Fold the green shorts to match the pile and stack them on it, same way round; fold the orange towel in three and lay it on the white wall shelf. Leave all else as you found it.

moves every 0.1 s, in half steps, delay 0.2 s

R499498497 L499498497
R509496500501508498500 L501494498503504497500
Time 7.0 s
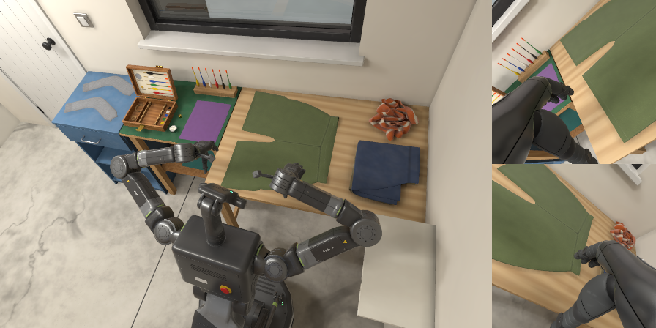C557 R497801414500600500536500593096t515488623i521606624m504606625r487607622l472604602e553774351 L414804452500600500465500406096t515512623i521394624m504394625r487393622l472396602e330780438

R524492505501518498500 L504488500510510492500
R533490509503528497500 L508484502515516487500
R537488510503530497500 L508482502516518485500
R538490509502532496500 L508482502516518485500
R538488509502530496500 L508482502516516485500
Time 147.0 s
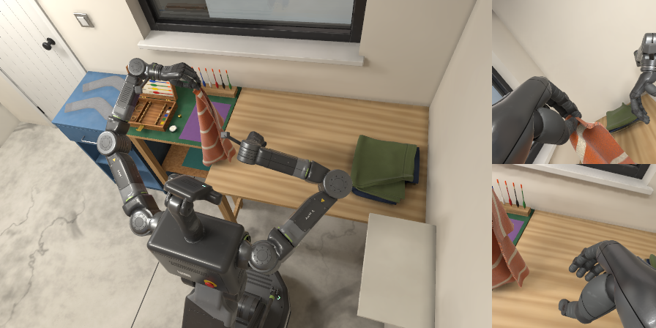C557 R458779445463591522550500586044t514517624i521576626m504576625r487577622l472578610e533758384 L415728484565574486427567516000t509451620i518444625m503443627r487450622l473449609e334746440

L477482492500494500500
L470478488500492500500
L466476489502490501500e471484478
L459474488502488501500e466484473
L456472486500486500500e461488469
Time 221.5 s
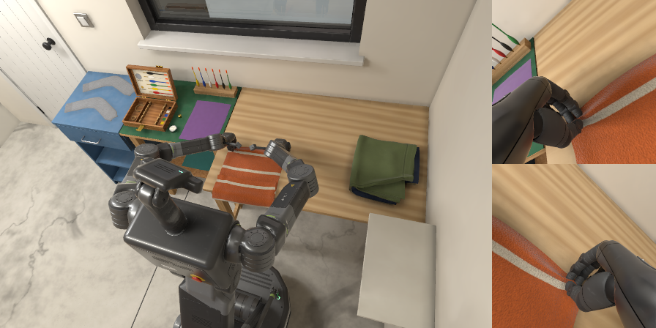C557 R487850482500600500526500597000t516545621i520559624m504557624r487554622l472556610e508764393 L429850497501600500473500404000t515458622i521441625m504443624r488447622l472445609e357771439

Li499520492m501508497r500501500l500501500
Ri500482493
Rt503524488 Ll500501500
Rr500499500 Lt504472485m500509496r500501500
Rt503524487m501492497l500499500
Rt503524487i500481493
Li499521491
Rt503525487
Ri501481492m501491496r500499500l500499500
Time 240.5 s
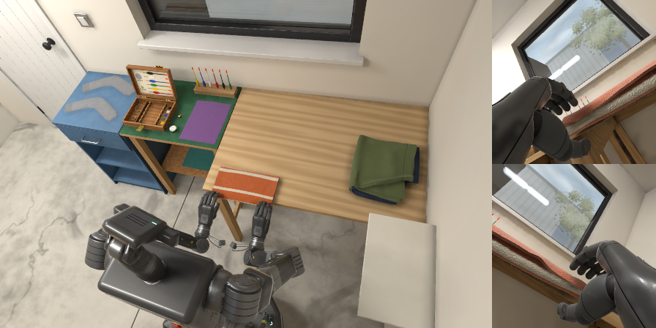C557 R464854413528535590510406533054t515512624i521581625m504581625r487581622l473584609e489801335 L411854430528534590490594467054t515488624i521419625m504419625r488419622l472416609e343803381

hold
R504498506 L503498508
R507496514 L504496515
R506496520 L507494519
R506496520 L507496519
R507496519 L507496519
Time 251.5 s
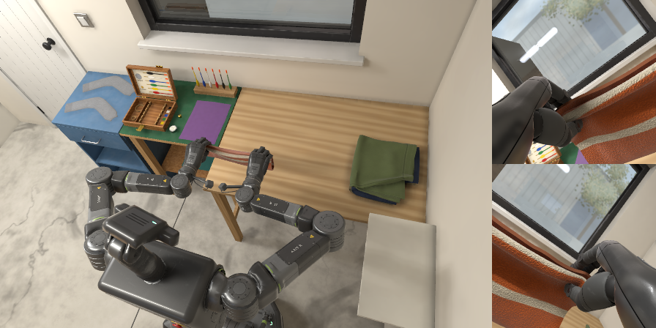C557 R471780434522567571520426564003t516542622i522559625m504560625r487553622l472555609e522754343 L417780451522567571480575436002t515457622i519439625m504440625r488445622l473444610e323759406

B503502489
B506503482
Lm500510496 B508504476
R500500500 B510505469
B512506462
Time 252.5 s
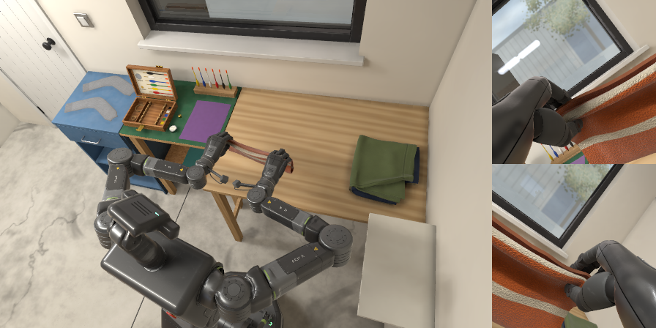C557 R491780429535567566531426559003t516542622i522559625m504560625r487553622l472555609e526754330 L442780455535567566469574441002t516457622i519439625m504441625r488445622l473444610e341759429

B521510431
B523511427
B524511423
B525511422
B525511420
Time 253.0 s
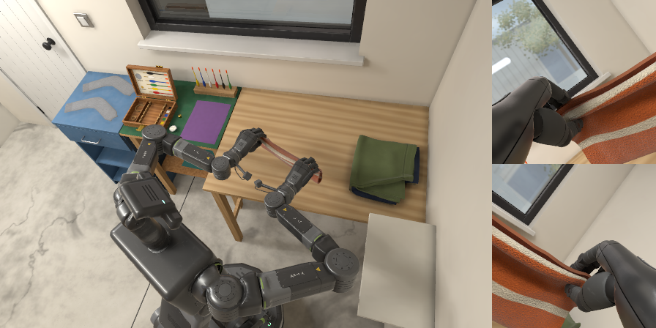C557 R518780416550567555545426549003t515542622i522559625m504560625r487554622l472555609e526754311 L477780454550567555455575451002t516457622i519439625m504441625r488446622l473445610e372759454

B525512419
B526512417
B526512417
B526511418
B526511419
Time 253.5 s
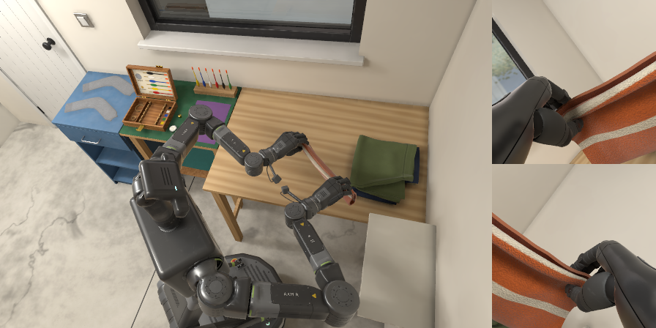C557 R545780391565567537558426533003t515542622i522559625m504560625r487554622l472555609e520754290 L517780440565567537442575467002t517457622i519439625m504441625r488446622l473445610e418759472

B525511420
B524511423
B523511426
B522511429
B521510433
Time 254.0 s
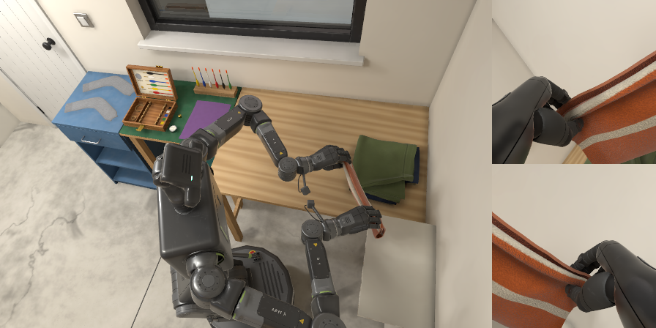C557 R564780357573567513566426512003t514542622i522559625m504560626r487554622l472555609e505754267 L554780412573567513434574488001t517457622i519439625m504442625r488446622l473445610e476759475

B520509437
B518508443
B516508447
B514507452
B513506458
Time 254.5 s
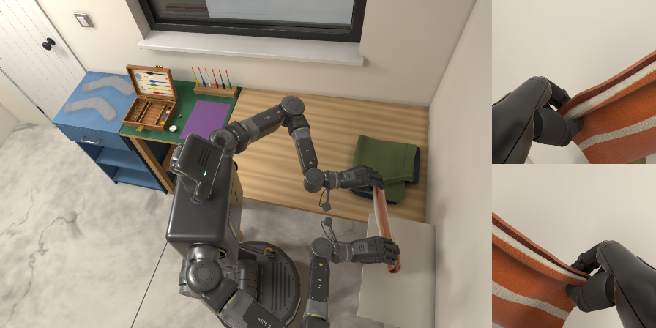C557 R570780332574567497567426497003t514542622i522559625m504560626r487554622l472555609e494754258 L572780387574567497433574503001t518457622i519439625m504442625r488446622l473445610e506759468

B511506465
Li501521492 B509505472
B507503478
B504502485
B502501492
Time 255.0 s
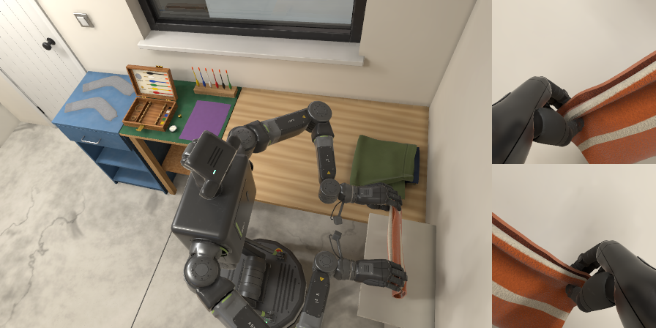C557 R570780314573567485565426487003t514542622i522559625m504560626r487554622l472555609e485754253 L581780368573567485435574513001t518457622i520439625m504442625r488446622l473445610e527759458

hold
hold
hold
hold
hold
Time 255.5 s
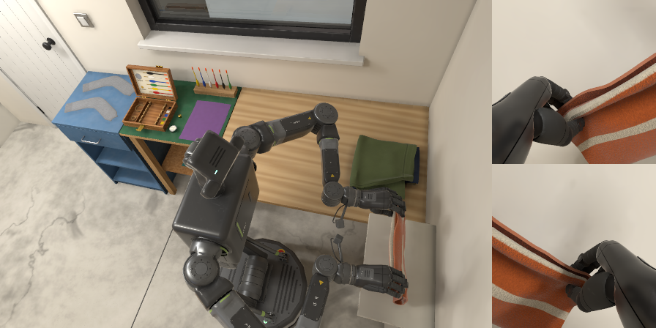C557 R570780310573567483565426485003t514542622i522559625m504560626r487554622l472555609e483754252 L582780365573567483435575515001t519457622i522439626m504442625r488446622l473445610e531759456

hold
hold
hold
hold
hold
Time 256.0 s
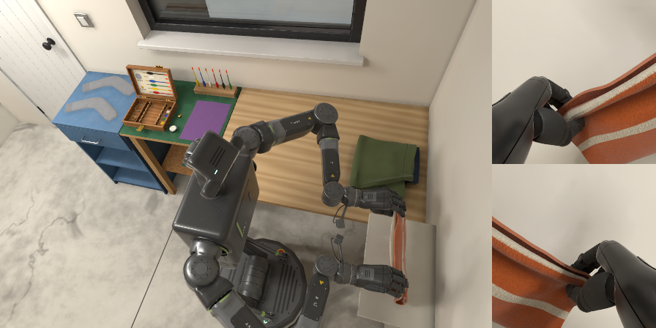C557 R570780310572567483565426485003t514542622i522559625m504560626r487554622l472555609e483754252 L583780365573567483435574515001t519457622i522439626m504442625r488446622l473445610e531759456

hold
hold
R504500495 L506500496
R512502492500502500500 L514502493500502500500
R518504489 L523504489
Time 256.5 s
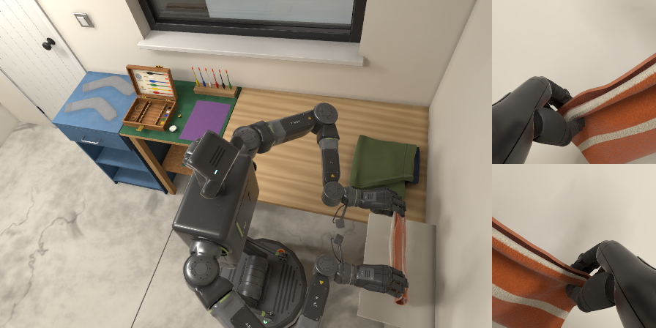C557 R570780310573567483565426485003t514542622i522559625m504560626r487554622l472555609e483754252 L583780365573567483435574515001t519457622i522439626m504442625r488446622l473445610e531759456

R522506490501502503500 L526506488501502503500
R526506488501502503500 L528506487501502503500
R526506486502504501500 L532506484499504502500
R526508486500504500500 L534506483
R528508487e511496509 L535508485500504500500m500509496e509494484
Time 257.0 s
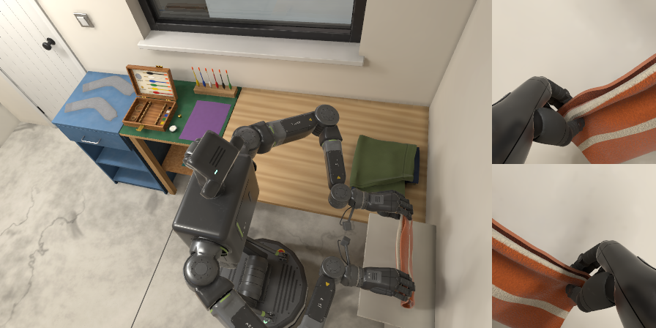C557 R575782308571568482566426484003t514542622i522559625m504560626r487554622l472555609e484754253 L589782362571568483434573517001t519457622i522439626m504442625r488446622l473445610e532759454

R529508485501502503500 L533508485502504501500
R529506485501504503500 L533506485
R526506486 L529506485501502503500t501472485r500501500
R523506489500502500500 L528506487499502502500
R518504489502502501500 L525504489499502502500
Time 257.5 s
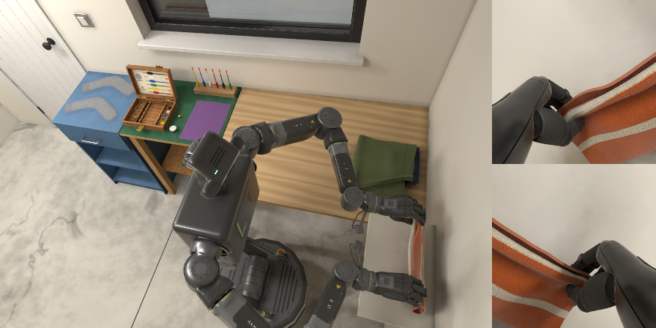C557 R583784304570569481566428482003t514542622i522559625m504560626r487554622l472555609e486754255 L598784358570569481434573519001t519457622i522439626m504443625r488446622l473445610e534759449

R515502491 L519504491
R509502495500502500500 L511500496500502500500
hold
hold
Ll500501500
